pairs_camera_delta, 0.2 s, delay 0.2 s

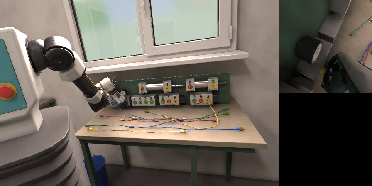R -158 94 1268, -16 69 71, 93 35 -12, 0, tips 16 40 104, 18 61 107, 6 45 63, -10 44 56, -22 42 51. Base. Camera 478, -14 -95 -29

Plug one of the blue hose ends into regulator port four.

position x=+1 y=-1 z=-1 rotation rx=+1.4 ry=-3.9 rz=-2.0 thumb thumb_x=+7 thumb_y=+23 thumb_z=-17 index index_x=+6 index_y=-24 index_z=-17 middle middle_x=+0 middle_y=+0 middle_z=+0 ring ring_x=+0 ring_y=+0 ring_z=-1 little little_x=+0 little_y=+0 little_z=+0 | base forward=+0 left=+0 turn_left=+0.0
